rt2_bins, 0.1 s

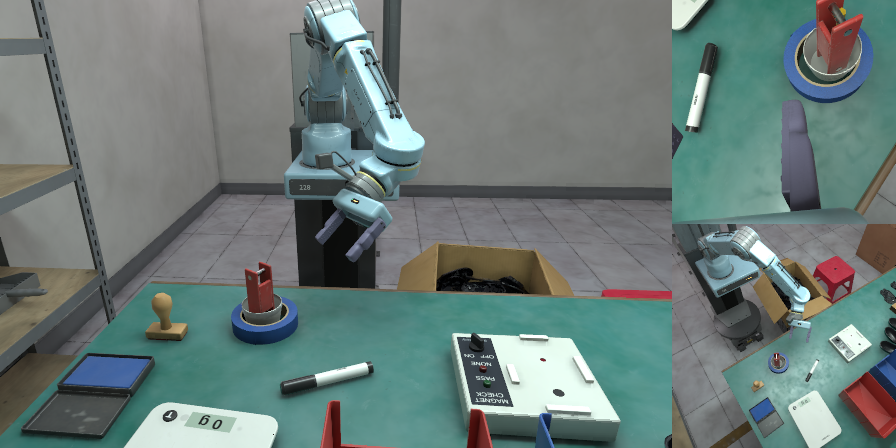R 722 81 154, 54 -60 -59, -74 -67 0, 72. Base. Camera 1418 179 459, -92 -11 -37, -11 99 -2

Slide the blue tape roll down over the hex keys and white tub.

1 128 128 128 128 128 128 0 128 128 128
